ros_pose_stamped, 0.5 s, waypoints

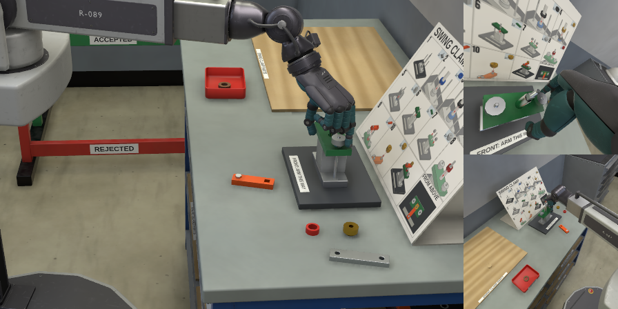R 708 -113 981, 0 -1 -100, 84 -54 1, 39, tips 15 8 122, 15 87 122, 6 36 86, -8 31 78, -18 32 70. Camera 589 -1377 1661, -5 86 -50, 100 7 3
pose: {position: {x: 0.7084, y: -0.1131, z: 0.9808}, orientation: {x: 0.879, y: 0.478, z: 0.001, w: 0.003}}
gripper: {position: 0.0388}
thumb: {thumb_x: 0.0152, thumb_y: 0.0075, thumb_z: 0.1223}
index: {index_x: 0.0153, index_y: 0.0866, index_z: 0.1225}
middle: {middle_x: 0.0063, middle_y: 0.0361, middle_z: 0.0864}
ring: {ring_x: -0.0083, ring_y: 0.0314, ring_z: 0.0777}
little: {little_x: -0.0184, little_y: 0.0323, little_z: 0.0698}

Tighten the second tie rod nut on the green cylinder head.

pose: {position: {x: 0.6842, y: -0.1162, z: 0.9809}, orientation: {x: 0.876, y: 0.482, z: -0.001, w: 0.000}}
gripper: {position: 0.0376}
thumb: {thumb_x: 0.0155, thumb_y: 0.0080, thumb_z: 0.1222}
index: {index_x: 0.0154, index_y: 0.0837, index_z: 0.1233}
middle: {middle_x: 0.0061, middle_y: 0.0360, middle_z: 0.0864}
ring: {ring_x: -0.0083, ring_y: 0.0312, ring_z: 0.0777}
little: {little_x: -0.0182, little_y: 0.0327, little_z: 0.0705}
